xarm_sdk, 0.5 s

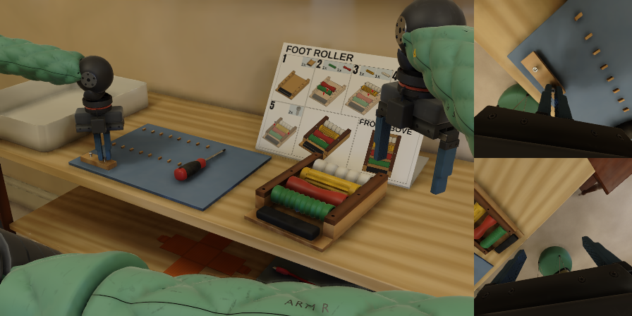R 603 -497 249, 1 0 -100, -48 -88 -1, 110. L 671 263 41, 0 0 -100, 66 -75 0, 8. Base. Camera -125 -674 611, 75 50 -44, 56 -83 0
right.set_servo_cartesian([602.7, -497.1, 249.0, -179.7, -0.3, -28.4])
right.set_gripper_position(850)
left.set_servo_cartesian([671.3, 262.8, 41.1, 180.0, 0.0, 41.5])
left.set_gripper_position(61)
base.move(0.0, 0.0, 0.0)

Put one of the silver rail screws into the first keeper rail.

right.set_servo_cartesian([602.5, -497.3, 249.1, -179.6, -0.3, -28.4])
left.set_servo_cartesian([684.2, 209.9, 102.7, 179.9, 0.0, 45.7])
left.set_gripper_position(0)
